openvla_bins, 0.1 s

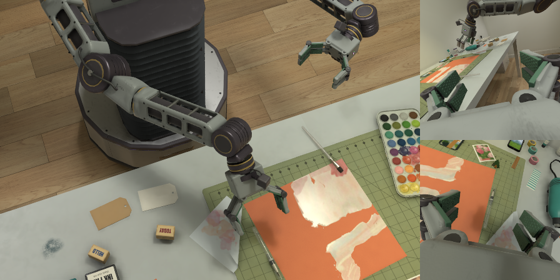R 126 198 1543, 33 89 32, -90 40 -19, 112. L 301 -193 1781, -67 68 -29, -74 -58 35, 112. Camera 1551, 0 -48 -88

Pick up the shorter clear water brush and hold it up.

129 128 128 128 128 128 255 128 128 128 128 128 128 255
